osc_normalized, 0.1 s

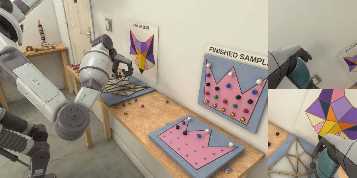R 650 -193 894, 0 0 -100, 100 0 0, 7, tips 24 39 133, 26 78 136, 8 54 93. L 561 93 1345, 36 4 -93, -93 1 -36, 119, tips 22 14 152, 30 -130 154, 6 -130 154. Base. Camera 249 -1147 1346, 39 80 -46, 89 -45 -3

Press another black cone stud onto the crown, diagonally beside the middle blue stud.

[-0.001, 0.144, 0.003, -0.006, -0.006, 0.027, 0.90, 0.000, 0.000, 0.000, 0.000, 0.000, 0.000, 0.000, 0.000, 0.000, 0.000, 0.000, 0.000, 0.000, 0.000, 0.000, -1.00, 0.000, 0.000, 0.000, 0.000, 0.000, 0.000, 0.000, 0.000, 0.000, 0.000, 0.000, 0.000]
